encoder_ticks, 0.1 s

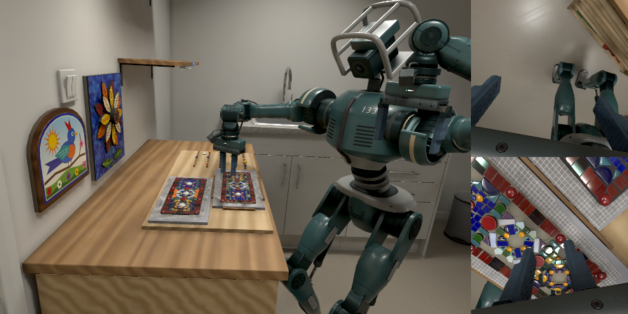R joints 74 62 -72 114 -95 97 26, 413 -272 69, 0 1 -100, 42 -91 -1, 34. L joints 130 65 -91 113 -58 115 -125, 329 292 307, 0 0 -100, 0 -100 0, 110. Torso joints 337. Base. Camera 995 629 449, -54 -79 -29, -84 55 5
2890,2748,1233,3346,967,3148,2344,34,3531,2789,1018,3335,1388,3359,629,110,337,0,0,2048

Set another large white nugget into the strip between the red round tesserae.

2869,2853,1250,3359,981,3127,2324,34,3531,2789,1018,3335,1387,3359,629,110,337,0,0,2048
